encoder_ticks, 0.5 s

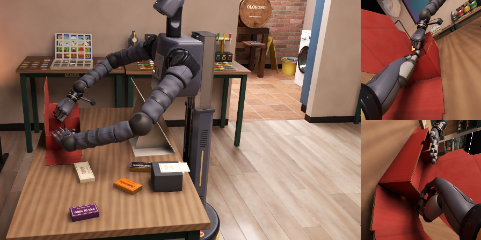R joints 54 53 -80 99 50 -24 -27, 583 -193 45, 55 -11 -82, 28 96 5, 0, tips 17 38 105, 20 52 106, 7 45 63, -10 43 56, -22 42 51. L joints 47 27 -67 58 134 -54 -90, 554 41 8, -5 -54 -84, -17 83 -52, 27, tips 55 -105 73, 26 -141 101, 5 -154 102, -17 -144 98, -40 -123 85. Torso joints 682. Base. Camera 678 1772 790, -34 -87 -35, -94 34 5
2658,2656,1139,3169,2621,1772,1738,0,17,38,105,20,52,106,7,45,63,-10,43,56,-22,42,51,2585,2353,1290,2704,3573,1434,1026,27,55,-105,73,26,-141,101,5,-154,102,-17,-144,98,-40,-123,85,682,0,0,2048

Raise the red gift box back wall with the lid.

2659,2647,1130,3150,2633,1777,1728,0,21,58,92,23,34,93,7,45,63,-10,43,56,-22,42,51,2584,2329,1289,2653,3571,1415,1014,30,57,-103,76,26,-144,96,5,-154,102,-17,-144,98,-40,-123,86,681,0,0,2048
